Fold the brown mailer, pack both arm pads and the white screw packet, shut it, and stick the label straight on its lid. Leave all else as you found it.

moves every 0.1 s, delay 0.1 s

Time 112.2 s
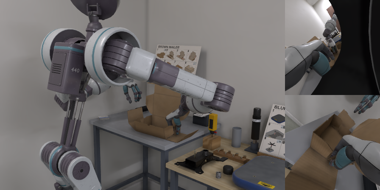C512 R548657693513598513426501567000t518543653i527559652m506562652e581573566 L479616746524595480427531561040t521473653i530412655m506412654e375607704

hold
hold
L502502503
L503501503
hold
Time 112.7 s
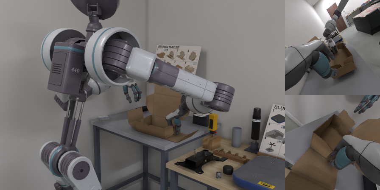C512 R548657693513598513426501567000t518543653i527559652m506562652e581573566 L479616746524595480427531561040t521473653i530412655m506412654e375607704

L503502502
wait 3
Lt500501500i500498500
Lt500510502i498487502m500510496
Lt499524502i495476501m501529472
Lt500533500i493466499m502531454
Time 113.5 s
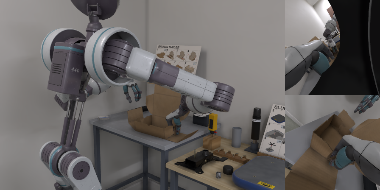C512 R548657693513598513426501567000t518543653i527559652m506562652e581573566 L480615746524595480427531561046t521477654i529405656m506417652e376607704

Lt501527498i493471496m502520452
Lt501521497i496482496m501507469
Lm500503487
Lm500502492
Lm501500495
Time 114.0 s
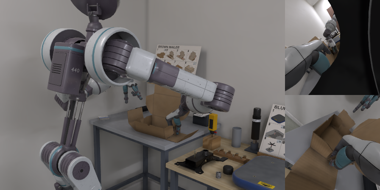C512 R548657693513598513426501567000t518543653i527559652m506562652e581573566 L480615746524595480427531561084t522513652i522371653m508446598e376607704

L500504504t500493501i500503501
L498506506499500499500t500489502i500507502
L496509508498499498500t500487501i500510502m500500499
L496510509498499498500t500488500i500511501
L495509509498500498500t500490500i500510500
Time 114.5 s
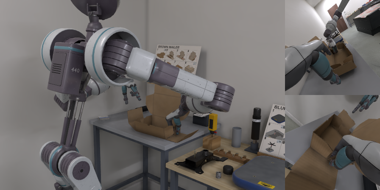C512 R548657693513598513426501567000t518543653i527559652m506562652e581573566 L478617748526594479427534560069t522502654i522380655m509446593e375607704

L496509508498500498500t499490500i499510500
L496510508498500498500t499490500i499510500
L496509508498499498500t500489500i500511500
L495509509497499498500t500490500i500510500
L495509509498500498500t500491500i500509500
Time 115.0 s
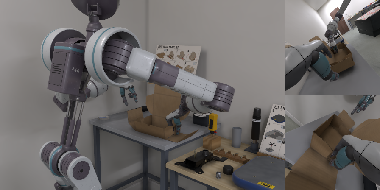C512 R548657693513598513426501567000t518543653i527559652m506562652e581573566 L475620751530592476429539558045t521486653i521396655m509446593e374608702

L496510508498500498500t500491500i500509500
L496510508498500498500t500491500i501510500
L496510508498500498500t500491500i501511500
L496509509498499498500t500491500i501506500
L496509508498499498500t500497500i501506500
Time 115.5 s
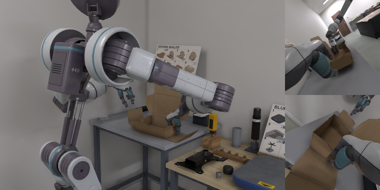C512 R548657693513598513426501567000t518543653i527559652m506562652e581573566 L472624754535590473431544557024t521473653i522411655m509446593e374609701

L496510508498500499500t500497500i500505500
L498511506498500499500t500499499i500504499
L500512504498500498500t501490498i501511498m500500498
L502513502498500498500t500498500i500501500m499500500
L502513502498500499500t500496499i500505499m500500499
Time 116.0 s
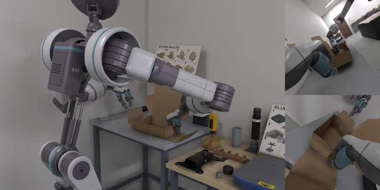C512 R548657693513598513426501567000t518543653i527559652m506562652e581573566 L470628756538587470432549555012t522465652i523420654m509446592e374610700

L502513502498500499500t499503501i499496501m500500501
L502513502
L502513503499500499500
L502513503498500498500t500501500
L502514502498500498500i500499500
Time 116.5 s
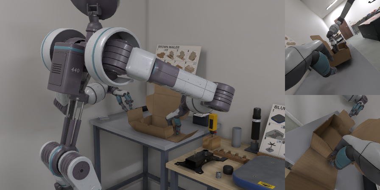C512 R548657693513598513426501567000t518543653i527559652m506562652e581573566 L470633756541585467433552554015t521467653i523417655m509446592e376612699

L502514501
L502513501499500499500
L502513502498500498500
L502513502498500498500
L502513502498500499500
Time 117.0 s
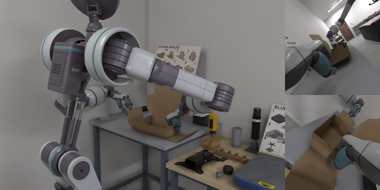C512 R548657693513598513426501567000t518543653i527559652m506562652e581573566 L470639755544583465436556552015t521467653i523417655m509446593e377614698

L504518500
L508527497
L513530492500500500500
L518524487
L520512486
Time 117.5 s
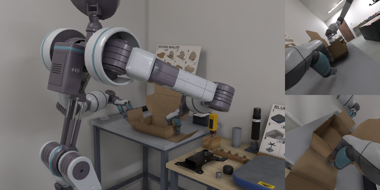C512 R548657693513598513426501567000t518543653i527559652m506562652e581573566 L474650752545582464436558551015t521467653i523417655m509446593e381616695

L519498486
L516488489
L515485490
L515487490t500502500i499497500
L516489490
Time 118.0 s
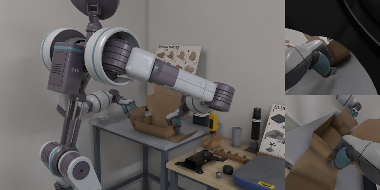C512 R548657693513598513426501567000t518543653i527559652m506562652e581573566 L482646745544582465436557552015t521467653i523417655m509446593e382620692

L517491489t500503500i499494500
L517493489t500503500i499494500
L517496488i499493500
L518498488t501503500i499492500
L518499488t501503500
